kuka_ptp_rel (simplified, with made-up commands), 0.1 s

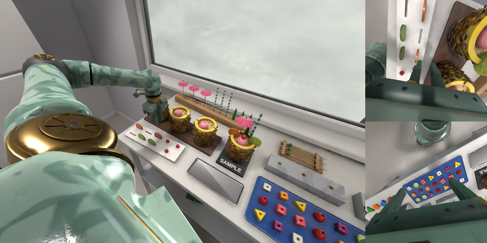R joints 108 45 -94 124 -114 108 -136, 375 -165 251, 0 1 -100, 0 100 1, 110. L joints 67 96 -80 106 112 -83 -37, 330 538 111, 2 0 -100, 94 34 2, 22. Torso joints 365. Base. Head 52 42. Camera 108 65 568, 46 58 -68, 78 -62 0

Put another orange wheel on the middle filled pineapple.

L: PTP_REL {A1 -0.81, A2 0.61, A3 -0.95, A4 1.60, A5 -1.59, A6 2.15, A7 0.81}
